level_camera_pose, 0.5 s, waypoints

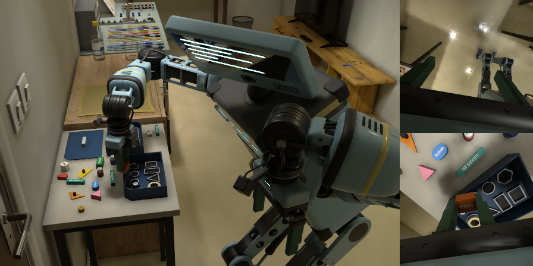R -247 771 1084, -1 100 0, 28 1 96, 33. L 140 545 569, 0 100 0, -37 0 93, 110. Base. Camera 1641, 0 52 86, 100 0 0
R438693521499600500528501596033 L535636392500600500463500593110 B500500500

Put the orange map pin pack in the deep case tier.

R453693541499600500591501541000
